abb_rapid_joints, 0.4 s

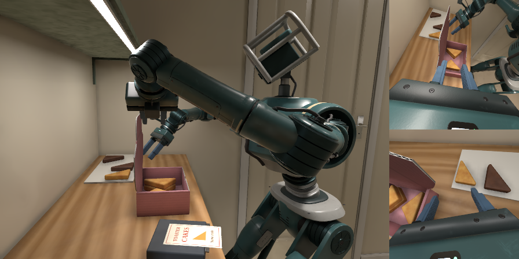R joints 86 76 -86 129 -119 57 45, 479 -255 957, 66 20 -72, 29 -96 -1, 78. L joints 96 44 -67 78 -46 87 -53, 494 129 1148, -11 -79 -60, -99 14 0, 34. Torso joints 331. Base. Camera 564 771 1224, -26 -95 -16, -96 26 2
T_ROB_R: MoveAbsJ [86.1,75.9,-85.5,128.8,-119.2,56.8,44.9], vmax, fine, tool0;
T_ROB_R: g_MoveTo 77.6;
T_ROB_L: MoveAbsJ [95.8,43.6,-67.3,77.6,-45.9,87.4,-53.2], vmax, fine, tool0;
T_ROB_L: g_MoveTo 34.1;
Set_torso [330.8];
Set_base [0.0,0.0,0.0];

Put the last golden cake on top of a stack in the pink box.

T_ROB_R: MoveAbsJ [84.4,70.8,-89.9,108.6,-102.7,41.2,13.6], vmax, fine, tool0;
T_ROB_L: MoveAbsJ [95.6,43.7,-67.4,77.9,-45.9,87.2,-53.2], vmax, fine, tool0;
Set_torso [332.4];
Set_base [-0.2,0.0,0.0];
